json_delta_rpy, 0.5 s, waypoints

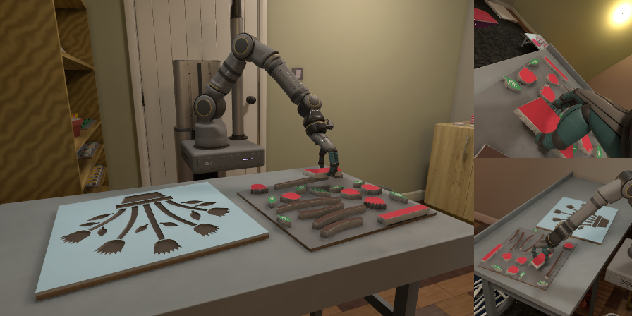R 465 267 65, -1 0 -100, 100 -7 -1, 44, tips 13 12 104, 18 68 105, 4 69 105. Base. Camera 1215 -286 329, -92 31 -24, 33 94 -2

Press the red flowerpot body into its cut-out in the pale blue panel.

{"arm": {"position": {"x": -15.3, "y": -82.4, "z": 8.8}, "rotation": {"roll": 0.1, "pitch": -0.1, "yaw": -25.2}, "grip": 0.36, "thumb": {"thumb_x": 0.0, "thumb_y": 4.2, "thumb_z": 0.0}, "index": {"index_x": 0.0, "index_y": -3.1, "index_z": 0.0}, "middle": {"middle_x": 0.0, "middle_y": -2.1, "middle_z": 0.0}}, "base": {"forward": 0.1, "left": 0.1, "turn_left": 0.0}}
